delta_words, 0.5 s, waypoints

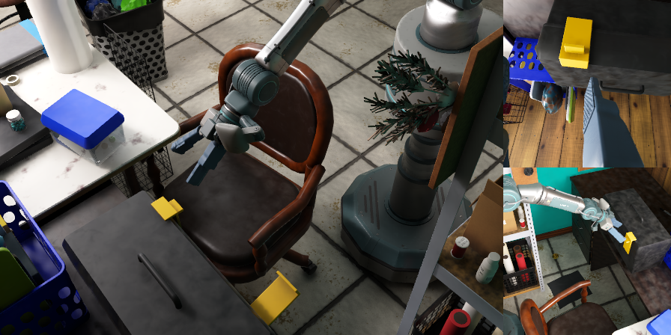R -170 911 762, -58 67 -46, 52 -13 -84, 90. Camera 1968, -4 76 65, 100 5 0

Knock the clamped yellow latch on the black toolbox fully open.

R left 81 down 7 near 21 tipaway 1 ccw 4 tipleft 11
